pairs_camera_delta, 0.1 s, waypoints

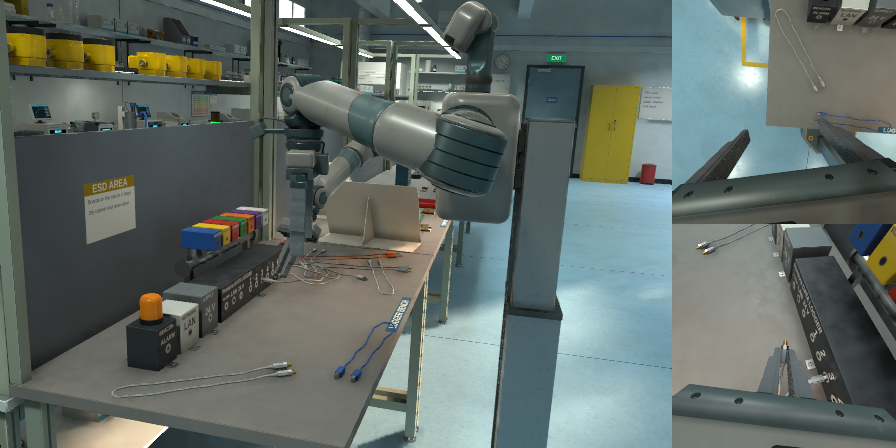R -163 144 1799, -36 89 -29, -81 -14 56, 13. L -63 29 1100, -3 98 21, 5 -20 98, 128. Base. Camera 1405, 4 -98 -21

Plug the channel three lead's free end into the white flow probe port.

R: position x=+5 y=-22 z=+23 rotation rx=-0.3 ry=+8.5 rz=+1.7 grip=-12 | L: position x=+0 y=+0 z=+0 | base forward=+0 left=+0 turn_left=+0.1
